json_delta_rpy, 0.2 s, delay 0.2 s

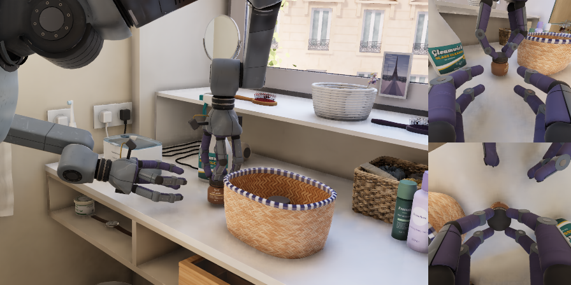R 482 -507 936, 0 0 -100, 90 43 0, 22, tips 23 -19 174, 22 22 174, -22 20 174, -22 -22 174. L 465 -395 910, 15 -97 -21, -99 -15 0, 65, tips 22 43 175, 22 -41 175, -22 -41 175, -22 41 175. Camera -684 -468 1313, 97 -2 -24, -1 -100 4

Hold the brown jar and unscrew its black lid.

{"right": {"position": {"x": -0.5, "y": 0.7, "z": 12.1}, "grip": 0.05, "thumb": {"thumb_x": 0.0, "thumb_y": 4.4, "thumb_z": -1.5}, "index": {"index_x": 0.0, "index_y": -5.5, "index_z": -2.5}, "middle": {"middle_x": 0.0, "middle_y": -5.5, "middle_z": -2.5}, "ring": {"ring_x": 0.0, "ring_y": 5.4, "ring_z": -2.5}}, "left": {"position": {"x": 4.4, "y": -24.9, "z": -1.7}, "grip": 0.48}}
